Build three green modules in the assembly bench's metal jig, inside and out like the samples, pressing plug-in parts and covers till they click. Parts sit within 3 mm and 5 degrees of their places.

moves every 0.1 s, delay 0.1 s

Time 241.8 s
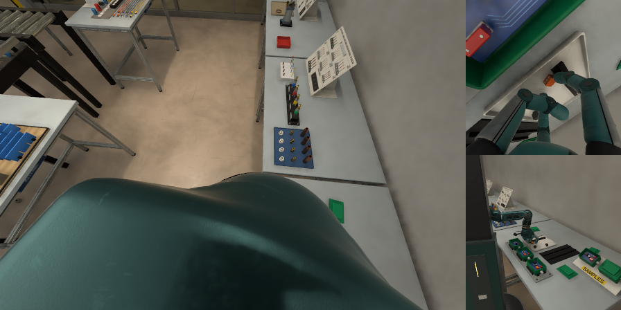C564 R588708209543589514585455528041t500530607i525514653m476514653e520643237

hold
R499501501
hold
hold
hold
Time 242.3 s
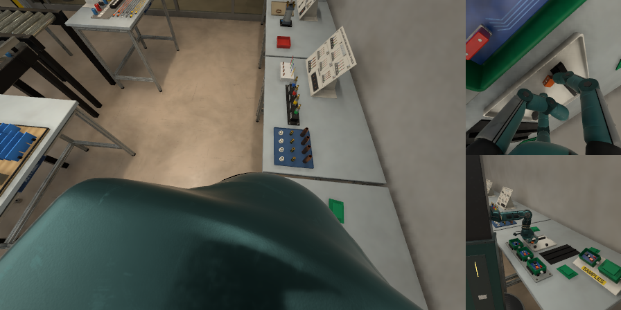C564 R587708210543589514585455528040t500530607i524514653m476514653e519643237

hold
hold
R500498501
R500495501
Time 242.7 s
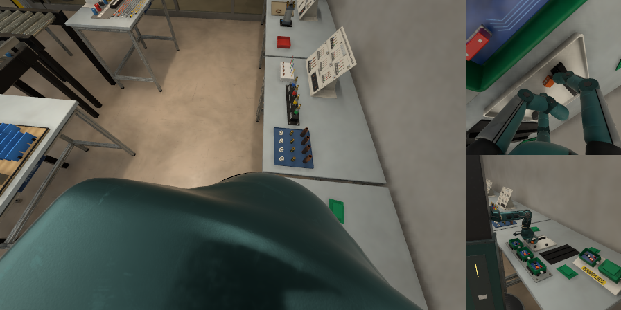C564 R587708210543589514585455528040t500530607i524514653m476514653e519643237

R506495502
R512497503
R516499504
R516501504
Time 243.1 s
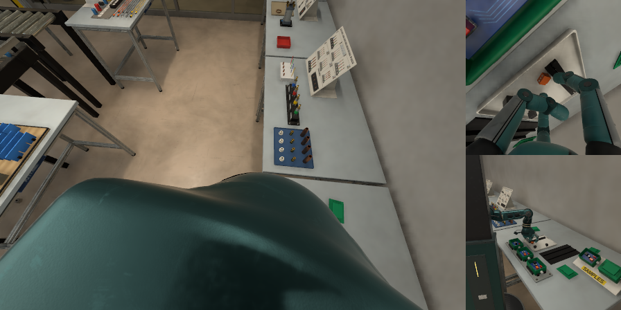C564 R590706211543589514585455528040t500530607i524514653m476514653e521642237

R511503503
R505504502
R500504503
R498503504
